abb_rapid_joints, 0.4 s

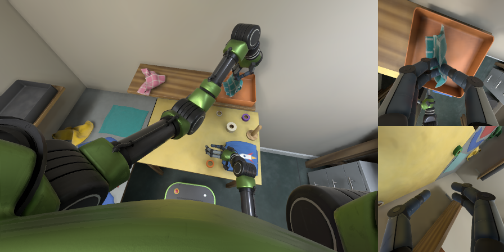R joints -1 -33 118 21 -41 -107, 375 -79 174, 40 81 -42, -58 58 57, 41, tips 0 -29 145, 12 28 146, -12 28 146. L joints -32 53 67 20 -87 134, 671 -172 431, 16 9 -98, 19 -98 -6, 0, tips 0 7 142, 12 -9 145, -12 -7 144. Torso joints 751. Base. Camera 97 6 957, 45 6 -89, 13 -99 0
T_ROB_R: MoveAbsJ [-0.9,-33.5,117.8,21.3,-41.0,-106.7], vmax, fine, tool0;
T_ROB_R: g_MoveTo 40.5;
T_ROB_R: Set_thumb [0.0,-29.5,145.4];
T_ROB_R: Set_index [11.5,27.9,146.4];
T_ROB_R: Set_middle [-11.5,28.4,146.3];
T_ROB_L: MoveAbsJ [-32.3,53.2,66.6,20.3,-87.2,134.4], vmax, fine, tool0;
T_ROB_L: g_MoveTo 0.0;
T_ROB_L: Set_thumb [0.0,6.9,141.8];
T_ROB_L: Set_index [11.5,-9.1,145.2];
T_ROB_L: Set_middle [-11.5,-6.6,144.2];
Set_torso [750.7];
Set_base [0.0,0.0,0.0];

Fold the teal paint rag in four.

T_ROB_R: MoveAbsJ [0.2,-31.8,114.1,27.6,-46.6,-96.7], vmax, fine, tool0;
T_ROB_R: g_MoveTo 41.2;
T_ROB_R: Set_thumb [0.0,-29.4,145.1];
T_ROB_R: Set_index [11.5,27.8,146.4];
T_ROB_R: Set_middle [-11.5,28.6,146.3];
T_ROB_L: MoveAbsJ [-31.3,51.0,77.9,22.1,-90.9,136.0], vmax, fine, tool0;
T_ROB_L: Set_thumb [0.0,-7.6,134.9];
T_ROB_L: Set_index [11.5,6.0,138.1];
T_ROB_L: Set_middle [-11.5,5.2,138.8];
